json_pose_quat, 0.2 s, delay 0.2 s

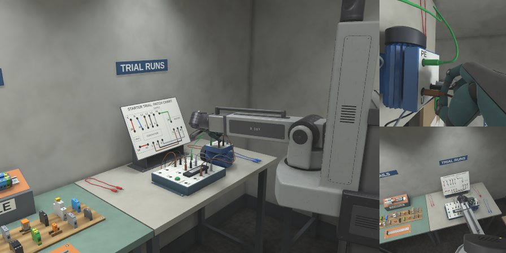R 495 -293 163, -65 -26 -71, 31 -95 7, 0, tips 17 42 102, 22 52 101, 7 32 70, -8 29 64, -17 30 57. Base. Camera -13 1204 667, 41 -87 -26, -91 -42 -1
{"arm": {"position": [0.495, -0.293, 0.163], "rotation": [0.089, 0.917, 0.131, -0.367], "gripper": 0.000, "thumb": [0.017, 0.042, 0.102], "index": [0.022, 0.052, 0.101], "middle": [0.007, 0.032, 0.070], "ring": [-0.008, 0.029, 0.064], "little": [-0.017, 0.030, 0.057]}, "base": [0.000, 0.000, 0.000]}

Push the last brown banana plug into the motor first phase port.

{"arm": {"position": [0.496, -0.292, 0.159], "rotation": [0.088, 0.916, 0.133, -0.369], "thumb": [0.019, 0.046, 0.100], "index": [0.021, 0.046, 0.098], "ring": [-0.008, 0.030, 0.063], "little": [-0.016, 0.031, 0.058]}}
